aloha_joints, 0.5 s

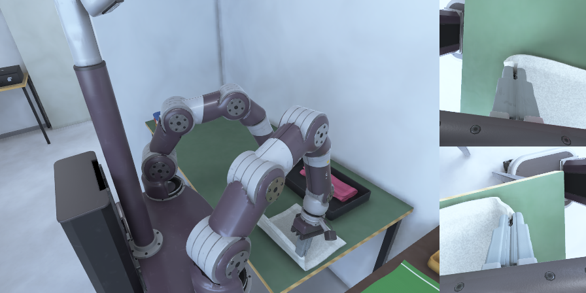R joints -12 45 14 104 0 33 -78, 374 -123 867, -26 -5 -96, -96 2 26, 4. L joints -18 29 42 84 -1 39 -72, 373 92 875, -24 8 -97, 97 1 -24, 3. Torso joints 742. Base. Camera -87 -533 1629, 38 77 -52, 87 -48 -7
[-0.307, 0.502, 0.735, 1.471, -0.011, 0.688, -1.256, 0.03, -0.206, 0.780, 0.244, 1.812, 0.002, 0.577, -1.358, 0.04, 0.742, 0.000, 0.000, 0.000]

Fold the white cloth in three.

[-0.282, 0.635, 0.654, 1.329, -0.013, 0.823, -1.280, 0.00, -0.189, 0.877, 0.195, 1.673, -0.002, 0.709, -1.370, 0.00, 0.742, 0.000, 0.000, 0.000]
